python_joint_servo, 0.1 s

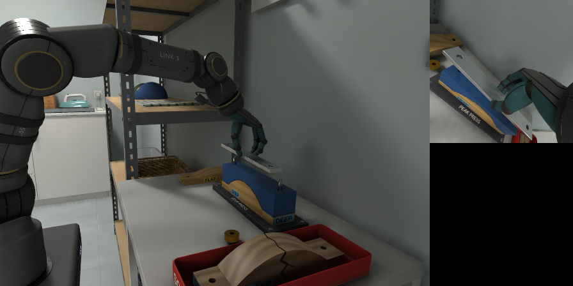R joints -124 -27 -107 89 -41 49 25, 564 8 958, -1 0 -100, 100 0 -1, 25, tips 13 21 104, 17 59 105, 3 59 105. Torso joints 405. Base. Camera 229 -571 1118, 39 90 -20, 92 -40 1
arm.servo_j([-2.159, -0.478, -1.860, 1.555, -0.718, 0.858, 0.432])
arm.gripper.move(0.025)
arm.move_thumb(0.013, 0.021, 0.104)
arm.move_index(0.017, 0.059, 0.105)
arm.move_middle(0.003, 0.059, 0.105)
torso.move(0.405)
base.move(0.000, 0.000, 0.000)

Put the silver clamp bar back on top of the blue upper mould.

arm.servo_j([-2.241, -0.544, -1.918, 1.467, -0.764, 0.884, 0.421])
arm.gripper.move(0.010)
arm.move_thumb(0.013, 0.040, 0.098)
arm.move_index(0.017, 0.048, 0.102)
arm.move_middle(0.003, 0.051, 0.103)
